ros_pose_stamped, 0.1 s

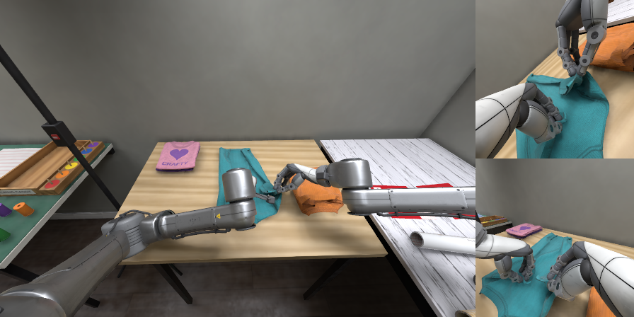R 532 -163 82, -11 56 -82, 96 26 5, 0, tips 18 46 133, 25 60 135, 7 59 134, -11 55 131. L 527 -55 29, 0 0 -100, -97 24 0, 0, tips 18 -45 133, 24 -61 135, 7 -61 135, -11 -60 131. Base. Camera 140 -4 561, 76 -2 -65, -3 -100 0
right_pose: {position: {x: 0.5323, y: -0.1630, z: 0.0821}, orientation: {x: -0.575, y: -0.761, z: -0.202, w: 0.223}}
right_gripper: {position: 0.0000}
right_thumb: {thumb_x: 0.0178, thumb_y: 0.0456, thumb_z: 0.1328}
right_index: {index_x: 0.0252, index_y: 0.0598, index_z: 0.1350}
right_middle: {middle_x: 0.0067, middle_y: 0.0593, middle_z: 0.1343}
right_ring: {ring_x: -0.0115, ring_y: 0.0551, ring_z: 0.1315}
left_pose: {position: {x: 0.5265, y: -0.0553, z: 0.0292}, orientation: {x: -0.615, y: 0.788, z: 0.000, w: 0.001}}
left_gripper: {position: 0.0000}
left_thumb: {thumb_x: 0.0177, thumb_y: -0.0447, thumb_z: 0.1327}
left_index: {index_x: 0.0244, index_y: -0.0606, index_z: 0.1352}
left_middle: {middle_x: 0.0066, middle_y: -0.0605, middle_z: 0.1346}
left_ring: {ring_x: -0.0111, ring_y: -0.0597, ring_z: 0.1315}
base: {forward: 0.0000, left: 0.0000, turn_left: 0.000}

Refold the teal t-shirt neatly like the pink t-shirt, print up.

right_thumb: {thumb_x: 0.0188, thumb_y: 0.0576, thumb_z: 0.1278}
right_index: {index_x: 0.0235, index_y: 0.0513, index_z: 0.1319}
right_middle: {middle_x: 0.0064, middle_y: 0.0561, middle_z: 0.1326}
right_ring: {ring_x: -0.0115, ring_y: 0.0555, ring_z: 0.1315}
left_pose: {position: {x: 0.5234, y: -0.0549, z: 0.0292}, orientation: {x: -0.615, y: 0.788, z: 0.000, w: 0.001}}
left_gripper: {position: 0.0114}
left_thumb: {thumb_x: 0.0157, thumb_y: -0.0358, thumb_z: 0.1342}
left_index: {index_x: 0.0249, index_y: -0.0653, index_z: 0.1352}
left_middle: {middle_x: 0.0066, middle_y: -0.0647, middle_z: 0.1351}
left_ring: {ring_x: -0.0111, ring_y: -0.0653, ring_z: 0.1315}
base: {forward: 0.0001, left: 0.0000, turn_left: 0.000}
